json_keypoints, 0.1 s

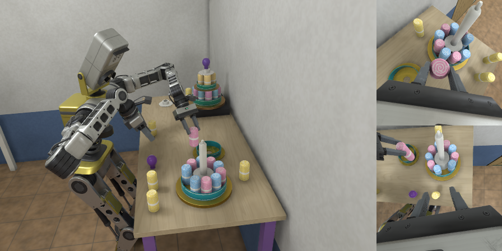R 337 -216 1123, 42 23 -88, 47 -88 0, 51. L 480 22 1011, 42 -48 -77, -75 -66 0, 44. Base. Camera 651 -1176 1707, -14 86 -48, 99 14 -5
{"right": {"points": [286.6, -242.7, 1228.9, 320.2, -184.5, 1123.4, 353.8, -246.9, 1123.4]}, "left": {"points": [429.1, 79.5, 1102.9, 455.6, 0.7, 1010.6, 503.8, 42.8, 1010.7]}, "base": [0.0, 0.0, 0.000]}

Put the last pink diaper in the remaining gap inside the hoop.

{"right": {"points": [286.5, -243.1, 1228.6, 320.1, -184.7, 1123.2, 353.7, -247.1, 1123.2]}, "left": {"points": [433.9, 33.1, 1110.3, 454.5, -47.3, 1018.4, 503.9, -11.5, 1018.4]}}
